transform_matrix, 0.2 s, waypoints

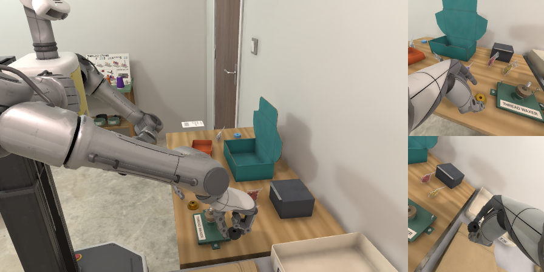R 474 -536 152, 0 1 -100, 100 -9 0, 14, tips 15 30 134, 17 72 135, 7 49 68, -11 46 60. L 440 -222 57, 27 -57 -77, -91 -42 -1, 31, tips 13 -18 134, 16 -83 135, 7 -47 79, -11 -44 71. Base. Camera 260 -990 636, 27 87 -42, 95 -30 -1
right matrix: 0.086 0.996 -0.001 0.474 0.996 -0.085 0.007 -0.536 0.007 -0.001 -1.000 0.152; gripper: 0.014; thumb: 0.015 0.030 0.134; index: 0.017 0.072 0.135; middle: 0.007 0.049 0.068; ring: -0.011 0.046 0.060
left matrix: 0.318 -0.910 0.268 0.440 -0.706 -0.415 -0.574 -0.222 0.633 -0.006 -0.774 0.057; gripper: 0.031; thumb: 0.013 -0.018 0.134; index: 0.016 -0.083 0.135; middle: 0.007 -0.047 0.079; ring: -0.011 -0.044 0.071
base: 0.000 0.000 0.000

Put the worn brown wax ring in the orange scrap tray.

right matrix: 0.078 0.997 -0.002 0.474 0.997 -0.078 0.001 -0.537 0.001 -0.002 -1.000 0.152; gripper: 0.000; thumb: 0.015 0.044 0.130; index: 0.018 0.058 0.131; middle: 0.007 0.048 0.068; ring: -0.011 0.045 0.061
left matrix: 0.140 -0.984 0.113 0.457 -0.792 -0.180 -0.583 -0.269 0.594 -0.008 -0.804 0.087; gripper: 0.032; thumb: 0.014 -0.017 0.134; index: 0.016 -0.085 0.135
base: 0.000 0.000 0.001
